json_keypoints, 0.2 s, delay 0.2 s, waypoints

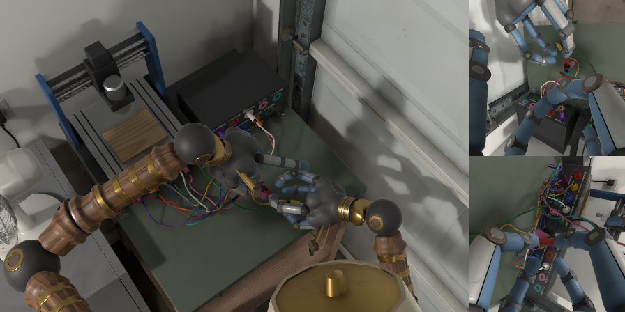R 637 -22 987, 50 74 -45, 69 -2 73, 39, tips 0 -31 176, 29 0 175, 0 28 176, -28 0 176. L 655 42 1120, 26 -45 -85, -92 17 -37, 0, tips 0 14 163, 123 0 175, 0 -2 163, -116 0 177. Base. Camera 4 114 2301, 50 -2 -87, -9 -100 -3
{"right": {"points": [577.2, -111.3, 1040.6, 616.7, -21.5, 965.4, 657.2, -22.7, 1008.4], "thumb": [0.0, -30.9, 176.5], "index": [29.0, -0.2, 175.4], "middle": [-0.2, 27.8, 175.6], "ring": [-27.6, 0.3, 175.8]}, "left": {"points": [624.7, 96.3, 1222.6, 646.3, 43.8, 1116.4, 664.6, 40.4, 1123.7], "thumb": [0.0, 14.5, 162.6], "index": [122.7, -0.1, 174.9], "middle": [0.0, -1.8, 162.6], "ring": [-115.6, -0.2, 176.9]}, "base": [0.0, 0.0, 0.000]}

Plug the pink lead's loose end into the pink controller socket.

{"right": {"points": [590.7, -85.8, 1024.8, 626.7, 3.7, 945.0, 675.6, 1.8, 996.7], "thumb": [0.0, -35.7, 178.9], "index": [36.2, -0.2, 178.4], "middle": [-0.2, 35.4, 178.6], "ring": [-36.1, 0.3, 178.8]}, "left": {"points": [624.7, 94.7, 1223.0, 646.7, 43.2, 1116.4, 664.9, 39.7, 1123.8], "thumb": [0.0, 7.2, 156.9], "index": [129.0, 0.0, 170.1], "middle": [0.0, 8.7, 154.2]}, "base": [-0.1, 0.3, -0.001]}
